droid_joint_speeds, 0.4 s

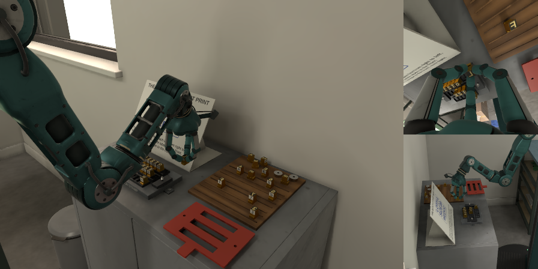R joints -16 12 116 19 -87 158, 468 156 984, 7 6 -100, -72 -69 -9, 13, tips 0 -16 153, 10 6 152, -15 8 153. Torso joints 764. Base. Camera 89 -520 1426, 49 76 -43, 84 -54 0

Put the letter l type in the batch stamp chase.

[-0.31, -0.24, 0.19, -0.15, 0.14, 0.20, 1.00, 0.000, 0.000, 0.000, 0.000, 0.000, 0.000, 0.000, 0.000, 0.000, 0.000, 0.000, 0.000, 0.000]
